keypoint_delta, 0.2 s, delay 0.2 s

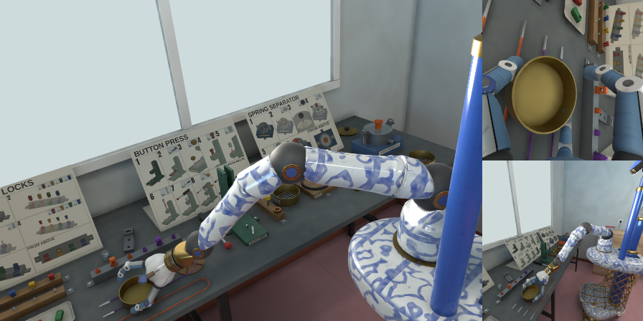R -389 779 776, -85 53 3, -23 -42 88, 92, tips 0 -64 147, 34 20 146, -46 35 147. Base. Camera 828, -5 47 88, 99 11 0

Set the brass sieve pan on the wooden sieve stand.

R500482500490482537509516464t501522498i496498499m513473496
